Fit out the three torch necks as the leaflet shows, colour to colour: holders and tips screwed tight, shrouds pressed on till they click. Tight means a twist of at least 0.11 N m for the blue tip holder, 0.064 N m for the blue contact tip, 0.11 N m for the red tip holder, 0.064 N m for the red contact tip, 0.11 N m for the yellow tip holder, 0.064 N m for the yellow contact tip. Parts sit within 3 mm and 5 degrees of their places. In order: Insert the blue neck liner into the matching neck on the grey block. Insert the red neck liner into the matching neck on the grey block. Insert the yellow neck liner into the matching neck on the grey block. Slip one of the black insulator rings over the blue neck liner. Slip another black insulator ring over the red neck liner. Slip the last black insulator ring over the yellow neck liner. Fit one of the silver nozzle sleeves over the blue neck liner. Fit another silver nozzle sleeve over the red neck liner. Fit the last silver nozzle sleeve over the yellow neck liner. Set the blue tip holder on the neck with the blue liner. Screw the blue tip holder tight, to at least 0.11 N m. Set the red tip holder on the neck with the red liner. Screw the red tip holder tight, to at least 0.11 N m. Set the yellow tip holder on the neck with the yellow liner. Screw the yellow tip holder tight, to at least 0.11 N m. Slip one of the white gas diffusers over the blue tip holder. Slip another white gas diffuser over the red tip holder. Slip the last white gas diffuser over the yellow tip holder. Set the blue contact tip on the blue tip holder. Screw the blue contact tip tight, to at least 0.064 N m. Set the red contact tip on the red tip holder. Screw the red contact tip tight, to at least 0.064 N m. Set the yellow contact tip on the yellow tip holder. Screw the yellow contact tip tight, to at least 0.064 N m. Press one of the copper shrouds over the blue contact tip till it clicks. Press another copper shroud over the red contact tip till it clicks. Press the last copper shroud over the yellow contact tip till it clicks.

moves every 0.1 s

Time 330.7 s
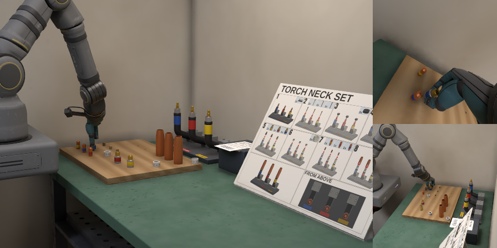C511 R423595642500600500488500599007t513524604i513551605m506536558e408480584

R501481500500501500500m500500497
R507466502500505500500
R514454505500510500500
R525447510500515500500m500500497
R534447514500518500500
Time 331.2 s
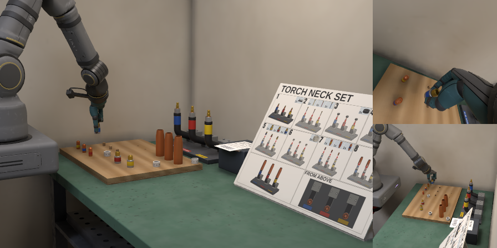C511 R428579644500600500500500600007t513524604i513551605m506537555e402473576

R542451518500520500500
R548455520500521501500
R551459522500523500500m500501499
R554463523500523500500
R555466524500523500500
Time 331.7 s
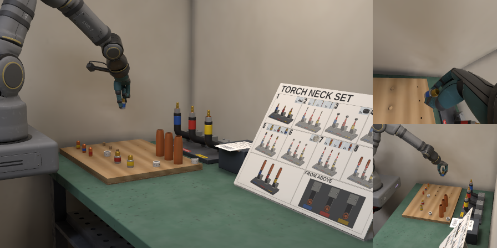C511 R448561653500600500531501595007t513525604i513551605m506537553e398472577

R557469525501523500500
R559473525501523500500
R560476525501522499500e508528537
R561481526500520499500
R561486527500518499500
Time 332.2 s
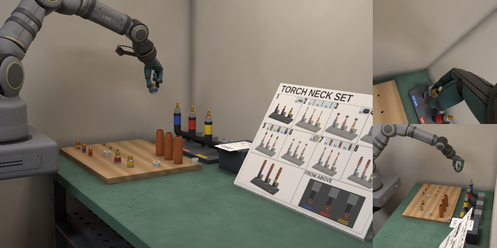C511 R473550664500600499559501581007t513525604i513551605m506538553e401482591

R558497525500513500500
R552508522501508500500
R537519515
R522524508
R509521502
